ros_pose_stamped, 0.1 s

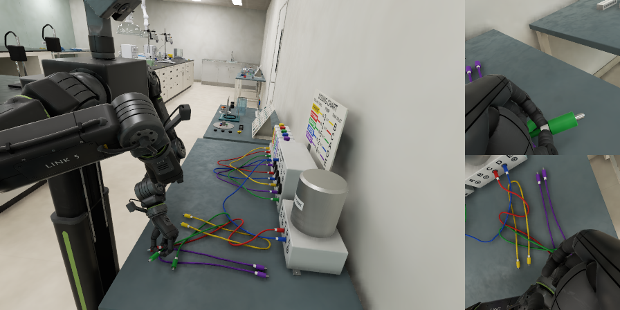R 311 -249 370, -24 92 -32, 43 -19 -88, 11, tips 14 23 90, 15 56 92, 5 36 63, -9 34 55, -18 33 50. L 263 -227 44, -13 -42 -90, -95 31 -1, 0, tips 15 -31 90, 16 -45 92, 6 -38 53, -9 -36 47, -18 -35 43. Base. Camera 459 -748 628, -2 91 -41, 99 6 9
right_pose: {position: {x: 0.3110, y: -0.2492, z: 0.3700}, orientation: {x: -0.772, y: -0.253, z: -0.035, w: 0.582}}
right_gripper: {position: 0.0109}
right_thumb: {thumb_x: 0.0143, thumb_y: 0.0227, thumb_z: 0.0904}
right_index: {index_x: 0.0147, index_y: 0.0561, index_z: 0.0918}
right_middle: {middle_x: 0.0054, middle_y: 0.0363, middle_z: 0.0627}
right_ring: {ring_x: -0.0085, ring_y: 0.0336, ring_z: 0.0550}
right_little: {little_x: -0.0183, little_y: 0.0325, little_z: 0.0504}
left_pose: {position: {x: 0.2632, y: -0.2271, z: 0.0444}, orientation: {x: 0.570, y: -0.789, z: 0.136, w: 0.182}}
left_gripper: {position: 0.0000}
left_thumb: {thumb_x: 0.0147, thumb_y: -0.0308, thumb_z: 0.0904}
left_index: {index_x: 0.0156, index_y: -0.0449, index_z: 0.0920}
left_middle: {middle_x: 0.0056, middle_y: -0.0377, middle_z: 0.0526}
left_ring: {ring_x: -0.0089, ring_y: -0.0361, ring_z: 0.0469}
left_little: {little_x: -0.0184, little_y: -0.0355, little_z: 0.0429}
base: {forward: 0.0000, left: 0.0000, turn_left: 0.000}

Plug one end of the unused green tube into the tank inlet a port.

right_pose: {position: {x: 0.3225, y: -0.2499, z: 0.3666}, orientation: {x: -0.772, y: -0.250, z: -0.031, w: 0.584}}
right_gripper: {position: 0.0110}
right_thumb: {thumb_x: 0.0142, thumb_y: 0.0229, thumb_z: 0.0899}
right_index: {index_x: 0.0147, index_y: 0.0562, index_z: 0.0918}
right_middle: {middle_x: 0.0054, middle_y: 0.0365, middle_z: 0.0621}
right_ring: {ring_x: -0.0086, ring_y: 0.0336, ring_z: 0.0553}
right_little: {little_x: -0.0172, little_y: 0.0326, little_z: 0.0499}
left_pose: {position: {x: 0.2718, y: -0.2277, z: 0.0417}, orientation: {x: 0.571, y: -0.789, z: 0.133, w: 0.185}}
left_thumb: {thumb_x: 0.0148, thumb_y: -0.0363, thumb_z: 0.0879}
left_index: {index_x: 0.0168, index_y: -0.0386, index_z: 0.0885}
left_middle: {middle_x: 0.0056, middle_y: -0.0377, middle_z: 0.0525}
left_ring: {ring_x: -0.0091, ring_y: -0.0363, ring_z: 0.0465}
left_little: {little_x: -0.0181, little_y: -0.0355, little_z: 0.0430}
base: {forward: 0.0013, left: -0.0003, turn_left: 0.000}
